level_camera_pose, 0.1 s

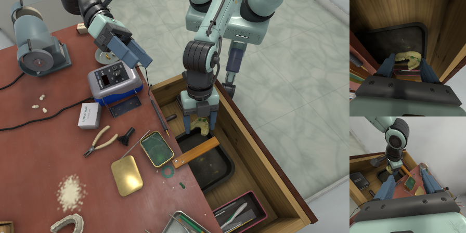R -101 370 335, 69 35 -63, -22 -73 -64, 71. L 51 559 243, 4 93 -36, 99 2 16, 65. Camera 1343, -4 90 44, 100 4 0
R475593334569535437478427436071 L513640311504593464599502516065

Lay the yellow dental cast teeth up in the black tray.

L513654307506593465598500518063
